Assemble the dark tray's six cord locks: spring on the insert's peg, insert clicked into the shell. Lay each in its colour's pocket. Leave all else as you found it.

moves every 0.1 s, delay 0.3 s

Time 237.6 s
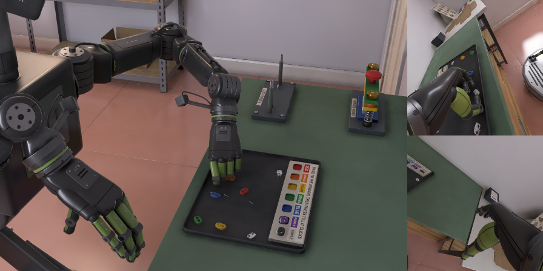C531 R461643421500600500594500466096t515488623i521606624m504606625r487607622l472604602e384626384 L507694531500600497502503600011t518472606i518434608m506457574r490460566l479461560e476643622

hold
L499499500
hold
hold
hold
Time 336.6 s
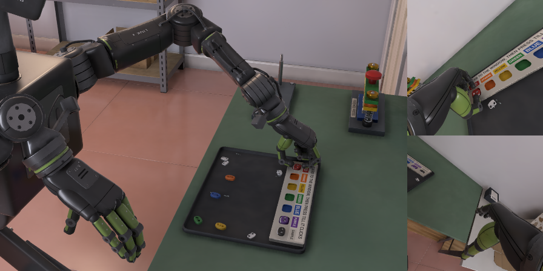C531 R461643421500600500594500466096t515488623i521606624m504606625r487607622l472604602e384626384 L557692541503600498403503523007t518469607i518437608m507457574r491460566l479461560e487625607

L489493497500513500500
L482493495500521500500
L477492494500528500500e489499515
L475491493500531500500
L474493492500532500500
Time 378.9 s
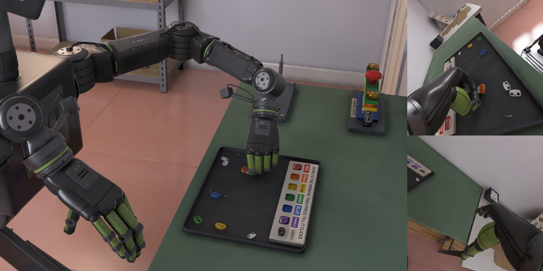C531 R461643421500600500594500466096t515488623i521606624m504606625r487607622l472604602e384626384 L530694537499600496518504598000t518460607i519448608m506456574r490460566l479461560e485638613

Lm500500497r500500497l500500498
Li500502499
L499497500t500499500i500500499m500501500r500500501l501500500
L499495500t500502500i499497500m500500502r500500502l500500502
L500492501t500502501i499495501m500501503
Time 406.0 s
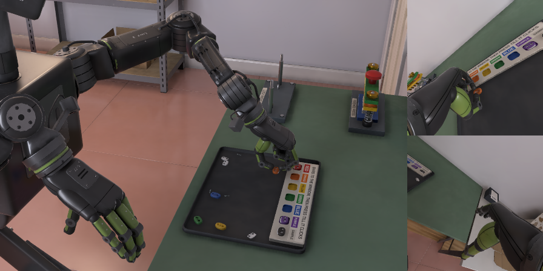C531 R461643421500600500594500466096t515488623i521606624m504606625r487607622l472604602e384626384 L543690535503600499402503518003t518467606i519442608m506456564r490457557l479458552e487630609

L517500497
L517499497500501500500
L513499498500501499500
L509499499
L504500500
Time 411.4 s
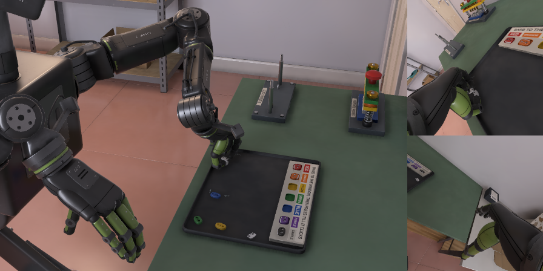C531 R461643420500600500594500466096t515488623i521606624m504606625r487607622l472604602e384626384 L513694547502600502443503418012t518472607i517434608m506457574r490460566l479461559e492625597

hold
L499499499
L498499498499499500500
L497499497
L497499497
L497499497500498500500
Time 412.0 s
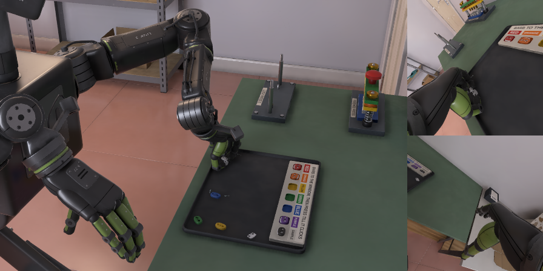C531 R461643421500600500594500466096t515488623i521606624m504606625r487607622l472604602e384626384 L513694547502600501443502418012t518472607i517434608m506457574r490460566l479461559e492625597

L497499497500496500500
L497499497500495500500e503498491
L497499497500494500500e503495489
L497499497500493500500e502491490
L497500497500493500500
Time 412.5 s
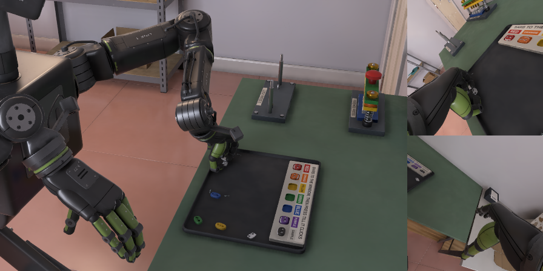C531 R461643421500600500594500466096t515488623i521606624m504606625r487607622l472604602e384626384 L511694545502600502448502415012t518472607i517434608m506457574r490460566l479461559e494625594

L498499497500494500500
L499499497500495500500
hold
L500500502
hold
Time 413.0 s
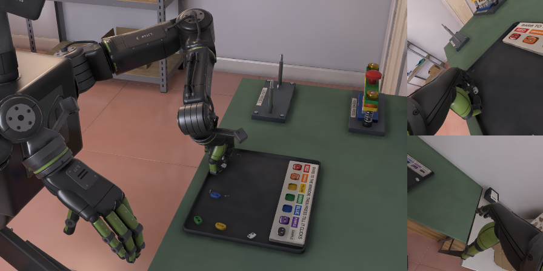C531 R461643420500600500594500466096t515488623i521606624m504606625r487607622l472604602e384626384 L510694543501600502458502409012t518472607i517434608m506457574r490460566l479461559e495623590

hold
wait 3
Lt500495500i501506500
hold
hold
Li501506500
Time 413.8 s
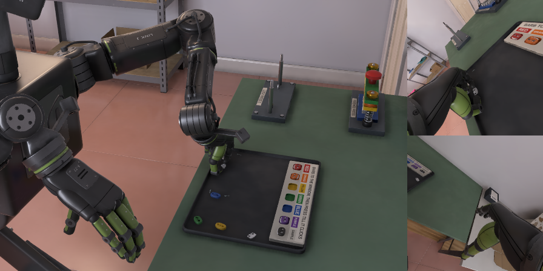C531 R461643420500600500594500466096t515488623i521606624m504606625r487607622l472604602e384626384 L511695543501600502458502409012t518472607i517434608m506457574r490460566l479461559e495623590

Lt500502499i500502499
Lt500500498i500504497m500500499r500500499l500500499
Lt500498497m500500497r500500497l500500497
Lt500495498i500503498
Lt500496499i501504499m500500497r500500497
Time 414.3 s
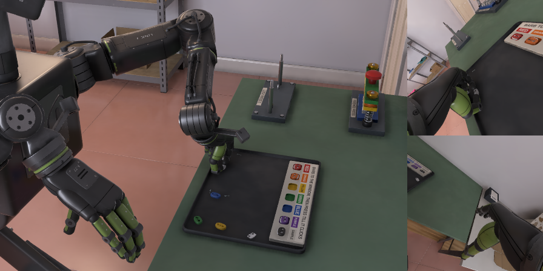C531 R461643421500600500594500466096t515488623i521606624m504606625r487607622l472604602e384626384 L511694543501600502458502409006t518469607i518441608m506457574r490460566l479461559e495623590

Lm500500497r500500497l501499498
Lm500500497l501499498
Lm500500497r500500497l501499498
Lm500500497l500500498
L499498500
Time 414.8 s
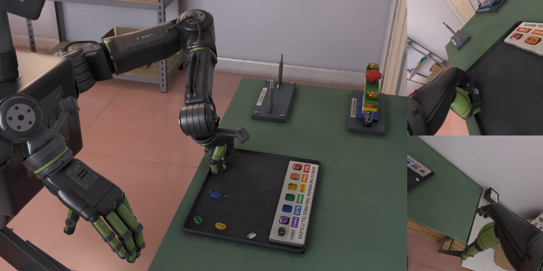C531 R461643421500600500594500466096t515488623i521606624m504606625r487607622l472604602e384626384 L511695543501600502458502409005t518468607i518440608m506457569r490460561l479460556e495623590

L499497500m500499498r500499498l500499498
L500494501e499494499
L500491501e497487501
L505489500500499500500r499499499e497485497
L515489498500498500500e498487496
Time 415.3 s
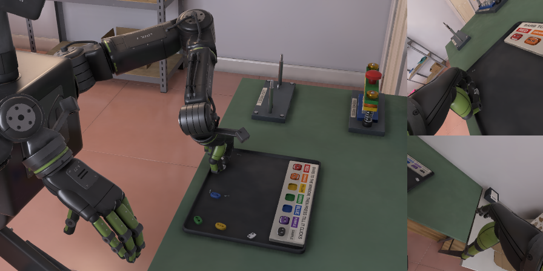C531 R461643420500600500594500466096t515488623i521606624m504606625r487607622l472604602e384626384 L510694543501600502458502409005t518468607i519440608m506456565r490459558l479459553e495622590

L530489496500496500500e501493491
L544489494500494500500e504498486
L552494493500493499500e506502481
L555501492500493499500e508508474
L548507494500494499500e508512474
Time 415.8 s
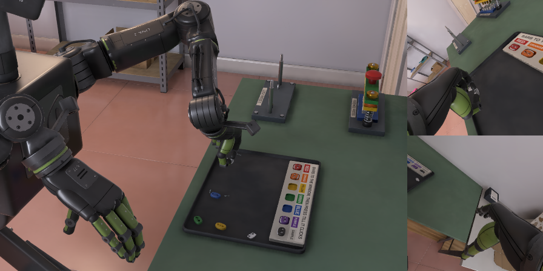C531 R461643421500600500594500466096t515488623i521606624m504606625r487607622l472604602e384626384 L520688542501600502462502407005t518468607i519440608m506456565r490458557l478458552e494617586

L536509496500496499500e506510478
L521507498500498499500e504507485
L508503499e502505494
L501500500
hold
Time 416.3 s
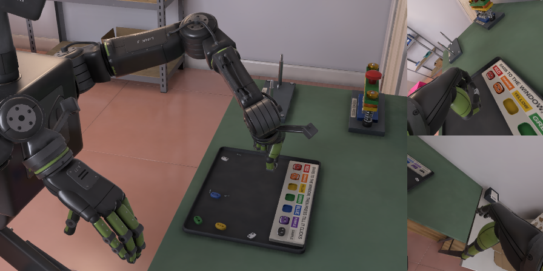C531 R461643420500600500594500466096t515488623i521606624m504606625r487607622l472604602e384626384 L544691538500600502473502404005t518468607i519440608m506456565r490458557l478458552e498622573

hold
L500502500
L500505500
L500506500
L501505500
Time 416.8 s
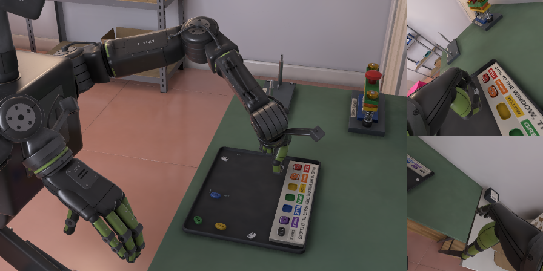C531 R461643420500600500594500466096t515488623i521606624m504606625r487607622l472604602e384626384 L545691538501600502473502404005t518468607i519440608m506456565r490458557l478458552e498622573

L501503500
L501501500
hold
L500500501
L500500501
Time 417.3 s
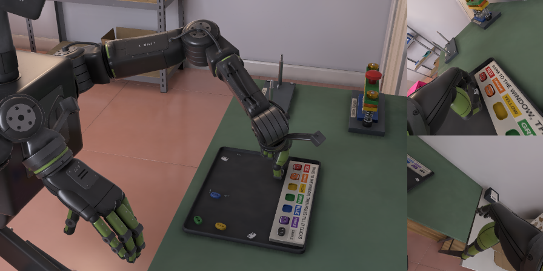C531 R461643420500600500594500466096t515488623i521606624m504606625r487607622l472604602e384626384 L546694537501600502473502404005t518468607i519440608m506456565r490458557l478458552e499624572

hold
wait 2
Lt500499499i500502499
Lt501500500i500501500
Lt500502500i500498500
Lt500504501i500496500
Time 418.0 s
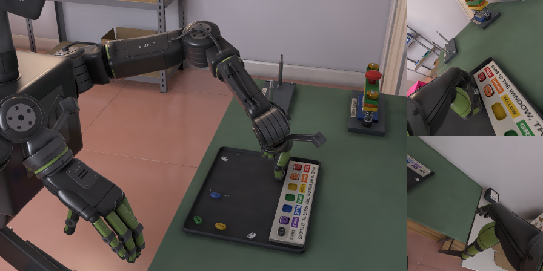C531 R461643420500600500594500466096t515488623i521606624m504606625r487607622l472604602e384626384 L546695537501600502473502404005t518468607i519440608m506456565r490458557l478458552e499624572

Lt500503500i500495500m500500501r500500501l500500501
Lt499501500i499497500m500501505r500501504
Li499499499m500500506l501503503
Lm500500506l500501503
Lm500500505r500500502l500501502
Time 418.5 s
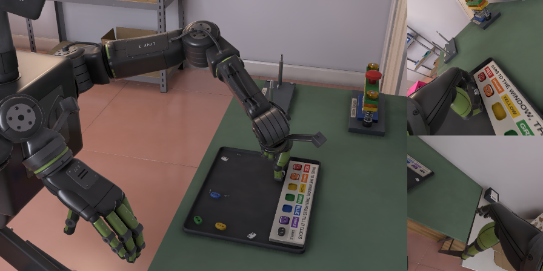C531 R461643420500600500594500466096t515488623i521606624m504606625r487607622l472604602e384626384 L546695537501600502473502404010t518471607i518436609m506456565r490458558l478458553e499624572

Lr500500502l500500502
Lr500500502
Lr500500502l500500502
Lr500500502
L499498501r500500502l500500502
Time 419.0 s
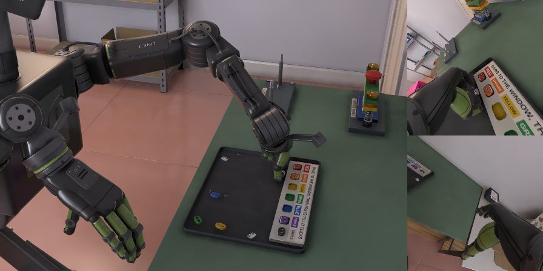C531 R461643420500600500594500466096t515488623i521606624m504606625r487607622l472604602e384626384 L546695537501600502473502404010t517471607i518436608m506456574r490459563l478460557e499624572

L499497501r500500502l501500501
L500494501l501500501
L500491501
L494489498499500500500l500501501
L483489492499502500500
L470489485500504500500
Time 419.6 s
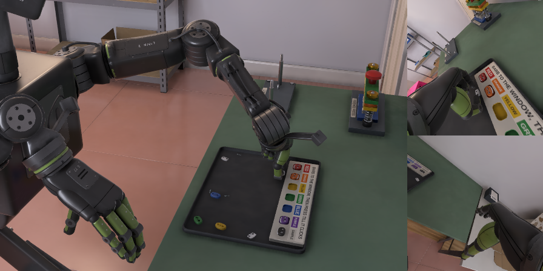C531 R461643420500600500594500466096t515488623i521606624m504606625r487607622l472604602e384626384 L546692537501600502473502404010t517471607i518435608m506456574r490459566l479460559e498623572

L458487480500505500500e497486498
L451489476500506500500e496484495
L450494475500507501500e495480487
L450502475500507501500l501500500e497486482
L450508476500506501500e499493478
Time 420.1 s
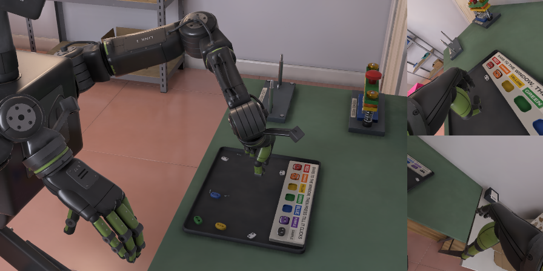C531 R461643420500600500594500466096t515488623i521606624m504606625r487607622l472604602e384626384 L529686529502600501466502406010t517471607i518435608m506456574r490459566l478461560e497617572

L455512479500506501500e497491475
L465511483499505501500e496492476
L477507490
L490503496
hold
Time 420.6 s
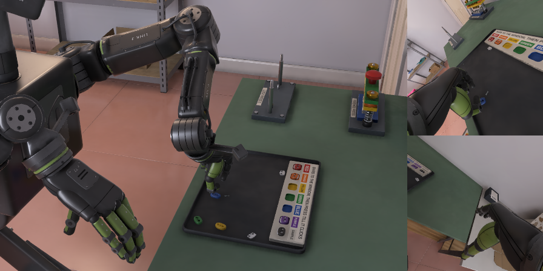C531 R461643420500600500594500466096t515488623i521606624m504606625r487607622l472604602e384626384 L505691517502600501455502411010t517471607i518435608m506456574r490459566l479461560e495611561

L500499501500501500500
hold
L499499501500500500500
hold
hold
